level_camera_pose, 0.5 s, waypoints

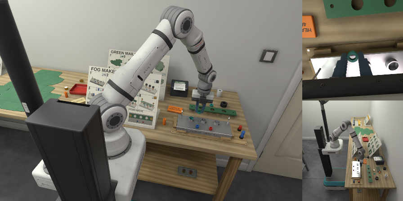R 294 656 858, 0 100 1, 98 0 -20, 22. Base. Camera 734, 2 57 82, 100 -3 0
R574664464500600501598500480022 B500500500

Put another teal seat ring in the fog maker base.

R579665452500600500598500480000
